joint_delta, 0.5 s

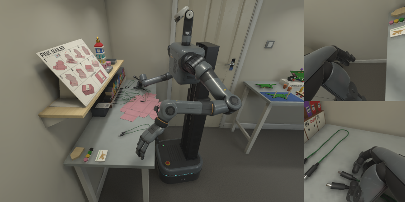R joints -22 28 -3 100 -17 -71 134, 384 -530 -1, 46 -11 -88, -34 -94 -6, 8, tips 18 29 107, 26 64 109, 6 44 75, -13 40 67. L joints -36 49 23 127 35 -65 37, 385 526 174, 0 0 -100, -88 -47 0, 96, tips 17 13 122, 29 -106 123, 6 -107 125, -18 -107 121. Torso joints 736. Base. Camera 446 1035 743, -13 -85 -51, -99 15 0

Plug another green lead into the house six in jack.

R512501502494504493493501t498499502i500500500m500500500r500500500 L501501500500500499501500 B500500500
